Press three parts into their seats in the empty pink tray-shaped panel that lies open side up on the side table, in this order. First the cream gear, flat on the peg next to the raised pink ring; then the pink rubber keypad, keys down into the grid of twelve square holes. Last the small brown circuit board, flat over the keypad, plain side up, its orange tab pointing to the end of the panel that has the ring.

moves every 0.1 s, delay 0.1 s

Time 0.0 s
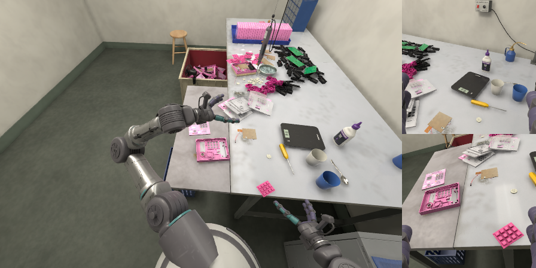C552 R566618282490539591598519503083t500450596i508549597m492549597e588580194 L521578340591515539538508408083t500550596i508451597m492451597e440607324

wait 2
L503499499500503501500
L508499497501506501500
L513499495501510501500
L517498493501513502500
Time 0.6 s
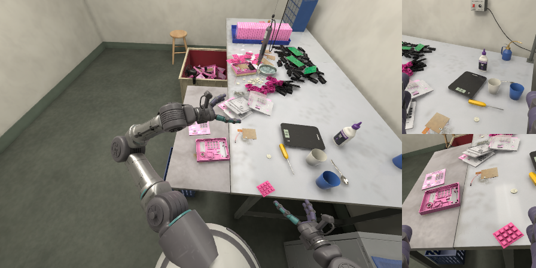C552 R566618282490539591598519503083t500450596i508549597m492549597e588580194 L523577339593516533532509406083t500550596i508451597m492451597e441606325

L521497491501516501500
L524495491502519499500
L527491491502520496500
L529488492501520493500
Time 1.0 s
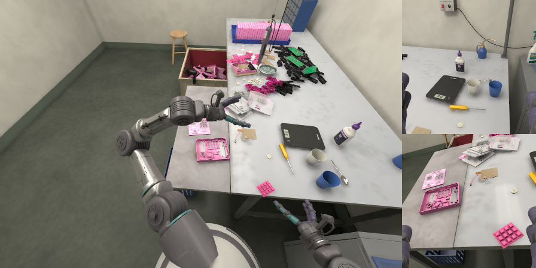C552 R566618282490539591598519503083t500450596i508549597m492549597e588580194 L531576335598516512510511401083t500550596i508451597m492451597e445603327

L531485496499518489500
L533483502498514486500
L536483510498509484500
L538485518497503482500e534495510
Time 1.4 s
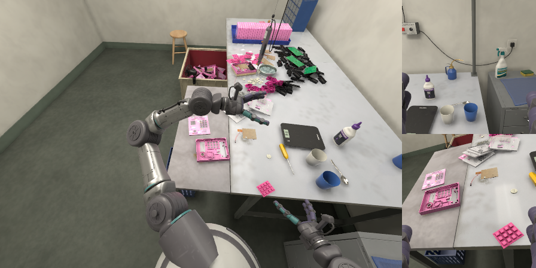C552 R566618282490539591598519503083t500450596i508549597m492549597e588580194 L545570333599500486486511402083t500550596i508451597m492451597e456599332

L540490527495496483500e535496508
L541498535494489486500e536498506
L543510541493483491500e538501504
L543523545493478497500e540504502
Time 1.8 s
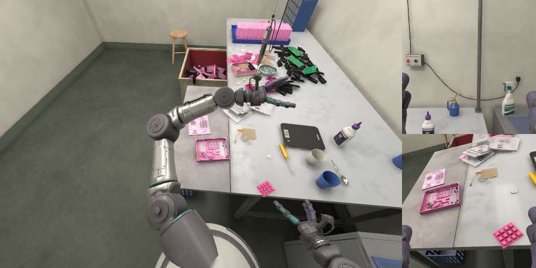C552 R566618282490539591598519503083t500450596i508549597m492549597e588580194 L563565344597475491492507401083t500550596i508451597m492451597e472597336

L541536545494475505500
L538549542494475512500e538509497
L533560535494477518500e537512495
L528569526494480524500e536514493
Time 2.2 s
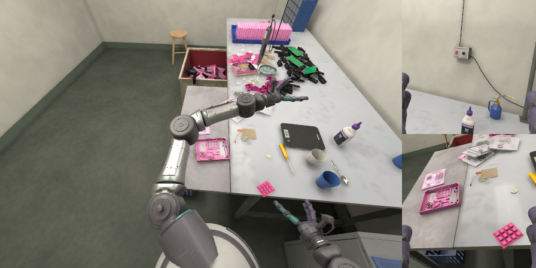C552 R566618282490539591598519503083t500450596i508549597m492549597e588580194 L581581364594482528528498404083t500550596i508451597m492451597e489600336

L523572515494484528500e532513490
L517572505493490530500e530514489
L512570496493495530500e528512488
L508565488493499528500e524512488
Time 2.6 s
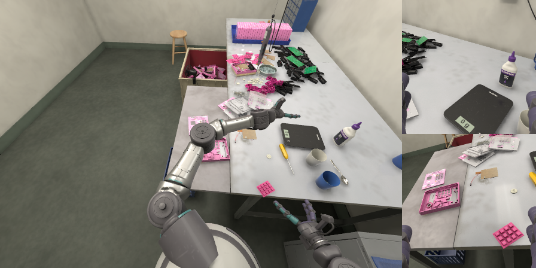C552 R566618282490539591598519503083t500450596i508549597m492549597e588580194 L592617372582528550550507414083t500550596i508451597m492451597e506607330

L505557483493503525500e519513488
L503548481493505521500
L502540480493506518500
L500531481494506514500
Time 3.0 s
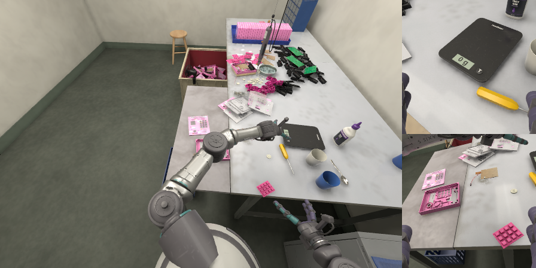C552 R566618282490539591598519503083t500450596i508549597m492549597e588580194 L594639366570557543543515411083t500550596i508451597m492451597e513611326

L500522485495505510500
L500514490497504507500
L500507495
hold
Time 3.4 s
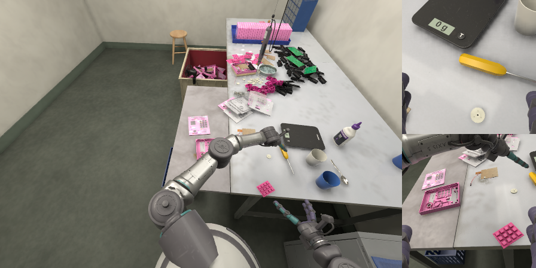C552 R566618282490539591598519503083t500450596i508549597m492549597e588580194 L594651359562572533533515407083t500550596i508451597m492451597e517614323

hold
hold
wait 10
L499500499t500497500i500503500m500503500
Lt500494500i500506500m500506500
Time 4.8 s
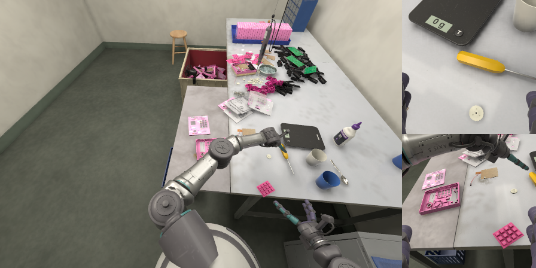C552 R566618282490539591598519503083t500450596i508549597m492549597e588580194 L594651359562571533533515407083t500550596i508451597m492451597e517614323

Lt500491498i500509498m500509498
Lt500489494i500511494m500511494
Lt500490492i500511491m500511491
Lt500491491i500511490m500511490
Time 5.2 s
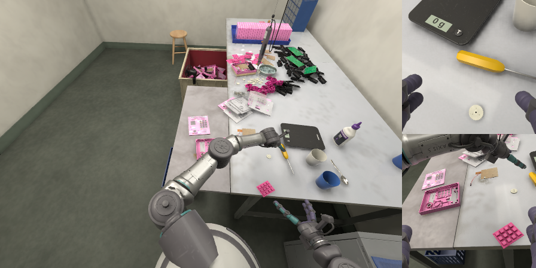C552 R566618282490539591598519503083t500450596i508549597m492549597e588580194 L594651359562571533533515407065t500539594i508463594m492463594e516614323

L500500500t500491492i500510492m500510492
R500503500e499503500 L500503500t500490495i500510495m500510495e501501499
R500509500e499509500 L500510500t500490497i500510498m500510498e501508500
R500516500e500517500 L500516500t500491499i500503499m500503499e500517500
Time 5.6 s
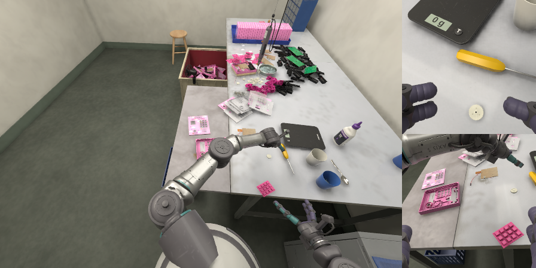C552 R566619282490539591598519503083t500450596i508549597m492549597e588581194 L594653359562572533533515407038t500526584i508476585m492476585e517615323

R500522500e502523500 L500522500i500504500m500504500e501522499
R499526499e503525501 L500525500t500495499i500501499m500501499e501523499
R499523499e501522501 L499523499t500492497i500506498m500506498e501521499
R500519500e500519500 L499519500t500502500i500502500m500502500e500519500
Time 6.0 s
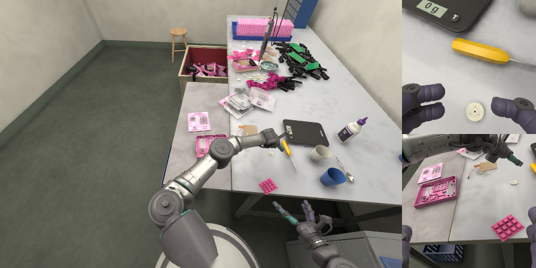C553 R563625277489539591598519504083t500450596i508549597m492549597e586586190 L590659354561572534534515407029t500520584i508479584m492479584e514619318

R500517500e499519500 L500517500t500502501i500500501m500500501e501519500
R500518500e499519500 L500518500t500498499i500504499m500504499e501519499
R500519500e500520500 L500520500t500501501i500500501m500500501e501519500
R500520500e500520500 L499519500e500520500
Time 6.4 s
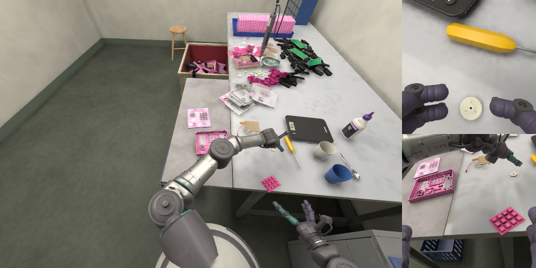C553 R565623278488539591598519505083t500450596i508549597m492549597e589584191 L592657355561572534534515407025t500518583i508482584m492482584e516618318

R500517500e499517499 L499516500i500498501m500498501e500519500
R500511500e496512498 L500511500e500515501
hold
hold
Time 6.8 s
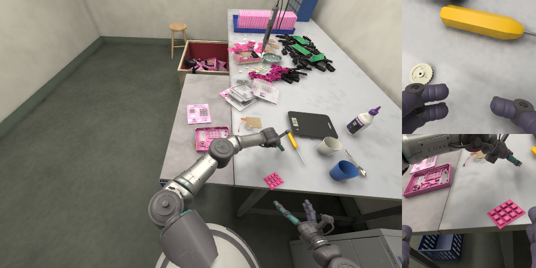C552 R567621280489539591598519504083t500450596i508549597m492549597e589583192 L594654357561572534534515407028t500520584i508481585m492481585e517617320

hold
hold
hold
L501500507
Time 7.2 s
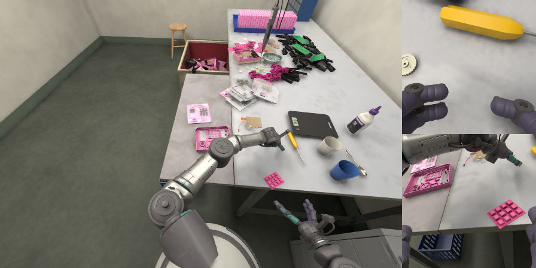C552 R567620280489539591598519504083t500450596i508549597m492549597e589582192 L594653357561572534534515407028t500520584i508481585m492481585e517616320

L502499515
L500501512499500501500
hold
hold
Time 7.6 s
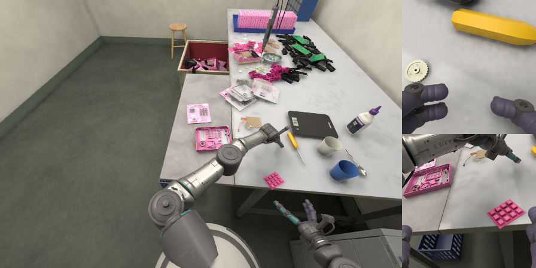C552 R567620280489539591598519504083t500450596i508549597m492549597e589582192 L595653361561572533534514407028t500520584i508481585m492481585e523617314

hold
hold
L500495500499498495500t500502500i500498500m500498500
L498491499498496490500t500506501i500494500m500494500
L497491499497496489500t500509500i500491501m500491501
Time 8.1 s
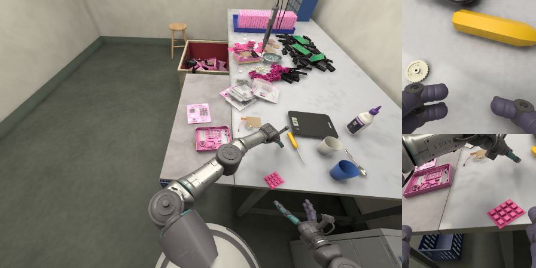C552 R567620280489539591598519504083t500450596i508549597m492549597e589582192 L595652361564569534536512407029t500521584i508480585m492480585e518617320

L500491499496496489500t500511502i500489503m500489503
L503491501496496488500t500511505i500488506m500488506
L504491504497496488500t500512508i500488508m500488508
L504491505497496488500t500511510i500490509m500490509
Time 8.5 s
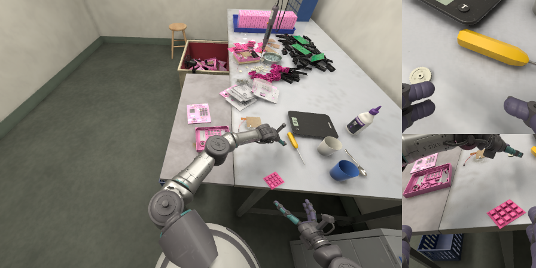C552 R567620280489539591598519504083t500450596i508549597m492549597e589582192 L595648361573559534543500410054t500533588i508468589m492468589e513617323

L504491505496495488500t500511506i500489506m500489506
L505491504496495488500t500510504i500489504m500489504
L505491504497496488500t500507501i500492501m500492501
L505491504497496488500t500505500
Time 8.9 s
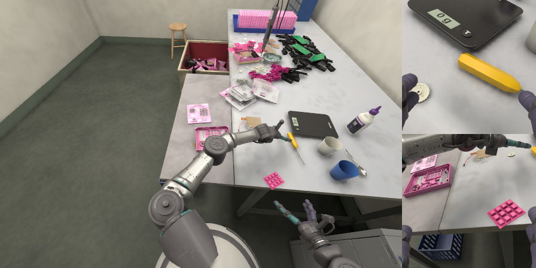C552 R567620280489539591598519504083t500450596i508549597m492549597e589582192 L597644363580547537548486413083t500547596i508453597m492453597e513618323

L505491504497495488500
L503494503498497492500
hold
hold
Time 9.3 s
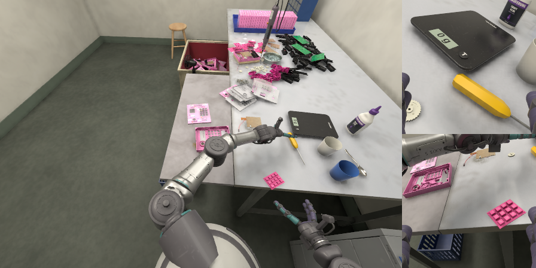C552 R567620280489539591598519504083t500450596i508549597m492549597e589582192 L599641365584537539549476416083t500550596i508451597m492451597e514618323

hold
R499501500 L500501500
R499507500e500508500 L500507500e501507500
R500515500e500515500 L500515499e500515500
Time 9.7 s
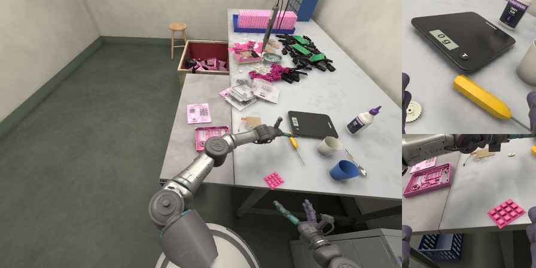C552 R567622280489539591598519504083t500450596i508549597m492549597e589584192 L599642365584537539549476416083t500550596i508451597m492451597e514620323

R500519500e500519500 L500519499e500520500
R500517500e499518499 L500517500e500518500
R500511500e499512499 L500511500e500512500
hold
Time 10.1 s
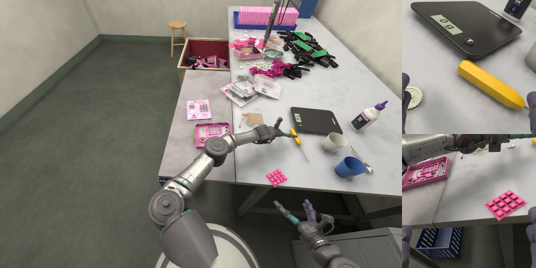C552 R567621280489539591598519504083t500450596i508549597m492549597e590582193 L599641365584537540550477416083t500550596i508451597m492451597e514618323

hold
L502504502
L503508503
L503507502
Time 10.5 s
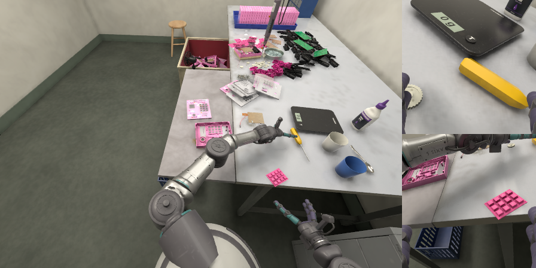C553 R565624275489539591598519504083t500450596i508549597m492549597e587587187 L598647361584537539549476416083t500550596i508451597m492451597e514624317

L502505501
L501505501
L500504500
hold
